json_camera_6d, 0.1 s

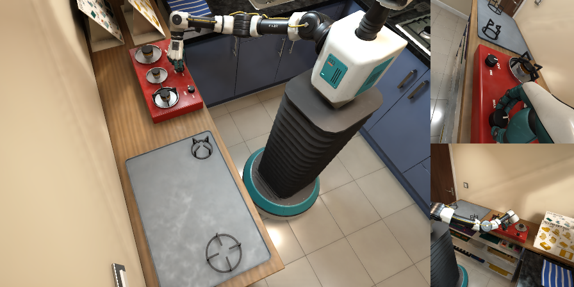R -179 -397 1341, 1 49 87, -16 86 -48, 26, tips 15 25 124, 24 66 125, 6 66 125, -10 43 56, -22 42 51. Base. Camera 1975, 0 -49 -87
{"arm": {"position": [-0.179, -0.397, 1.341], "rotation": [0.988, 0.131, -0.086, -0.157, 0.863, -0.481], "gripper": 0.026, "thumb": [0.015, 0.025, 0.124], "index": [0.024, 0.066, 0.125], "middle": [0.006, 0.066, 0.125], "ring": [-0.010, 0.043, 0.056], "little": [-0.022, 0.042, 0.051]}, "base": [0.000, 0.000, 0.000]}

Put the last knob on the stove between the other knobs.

{"arm": {"position": [-0.179, -0.397, 1.341], "rotation": [0.988, 0.132, -0.086, -0.157, 0.863, -0.481], "gripper": 0.028, "thumb": [0.016, 0.023, 0.124], "index": [0.024, 0.068, 0.125], "middle": [0.006, 0.068, 0.125], "ring": [-0.010, 0.043, 0.056], "little": [-0.021, 0.041, 0.051]}, "base": [0.000, 0.000, 0.000]}
